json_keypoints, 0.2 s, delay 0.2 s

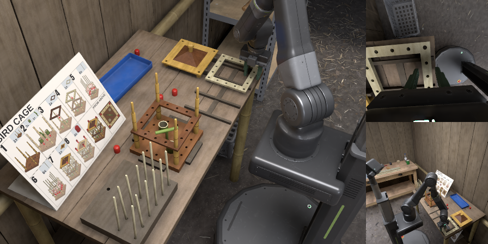R 315 -298 -9, 0 0 -100, -100 1 0, 42. Base. Camera 10 929 1081, 30 -60 -75, -89 -45 0
{"arm": {"points": [315.1, -297.7, 110.8, 346.2, -297.9, -9.2, 284.1, -297.6, -9.3]}, "base": [0.0, 0.0, 0.000]}

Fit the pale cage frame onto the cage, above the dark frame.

{"arm": {"points": [315.1, -297.7, 106.4, 326.4, -297.8, -13.6, 304.3, -297.7, -13.7]}, "base": [0.0, -0.1, 0.000]}
